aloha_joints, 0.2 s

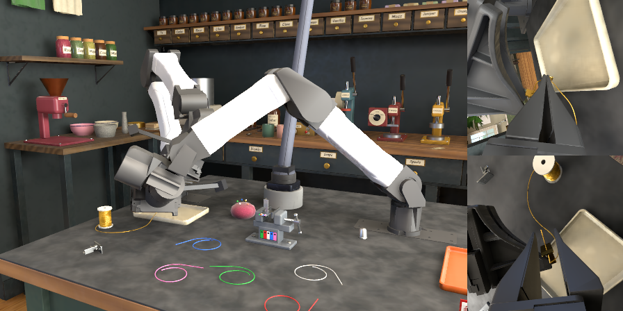R joints 56 -31 150 47 121 -87, 261 -225 934, 55 -10 -83, -57 -77 -28, 23. L joints 52 51 73 28 29 23, 243 -184 906, -55 -72 -42, 37 24 -90, 1. Camera 975 381 1179, -87 -47 -18, -47 88 0
[0.900, 0.884, 1.267, 0.497, 0.498, 0.401, 0.01, 0.982, -0.548, 2.618, 0.815, 2.111, -1.511, 0.31]

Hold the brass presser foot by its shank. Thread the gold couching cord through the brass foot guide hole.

[0.900, 0.884, 1.267, 0.497, 0.498, 0.401, 0.00, 0.950, -0.552, 2.644, 0.762, 2.083, -1.571, 0.31]
